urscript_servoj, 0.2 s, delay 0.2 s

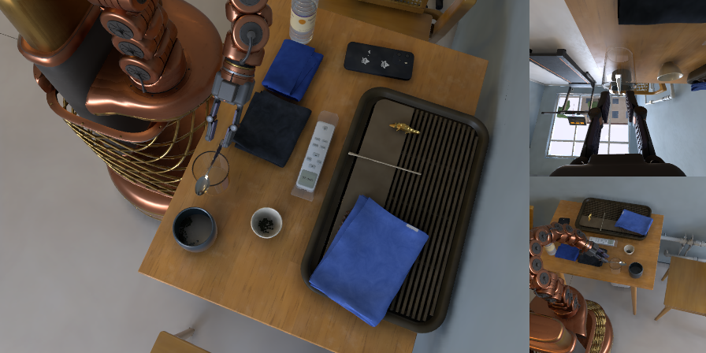R joints -5 -2 -12 35 -29 19 -72, 330 -190 132, -4 -74 -67, 100 0 -5, 26. Torso joints 375. Camera 563 -518 999, -12 30 -94, 93 36 -1
servoj([-0.0863, -0.0334, -0.2094, 0.6023, -0.5055, 0.3259, -1.2535])
rq_move(186)
set_torso([0.375])

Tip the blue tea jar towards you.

servoj([0.0490, -0.0252, -0.2014, 0.5655, -0.4572, 0.3595, -1.1710])
rq_move(185)
